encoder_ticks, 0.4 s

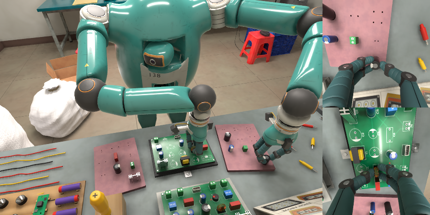R joints 86 24 -68 88 -104 92 81, 433 39 39, -5 0 -100, -100 3 5, 5, tips 0 -11 145, 12 11 147, -12 11 146. L joints 93 64 -89 90 -87 71 125, 523 259 44, 0 1 -100, 19 98 1, 12, tips 0 15 145, 12 -13 146, -12 -14 146. Torso joints 456. Base. Camera 808 -127 594, -73 11 -67, 19 98 -4
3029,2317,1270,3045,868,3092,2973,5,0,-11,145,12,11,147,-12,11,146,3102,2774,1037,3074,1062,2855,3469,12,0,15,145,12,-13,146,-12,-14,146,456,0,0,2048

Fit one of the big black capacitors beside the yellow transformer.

3028,2317,1270,3044,867,3091,2972,4,0,-12,145,12,12,147,-12,13,146,3110,2782,1042,3082,1069,2867,3464,0,0,-1,138,12,0,141,-12,0,141,457,0,0,2048
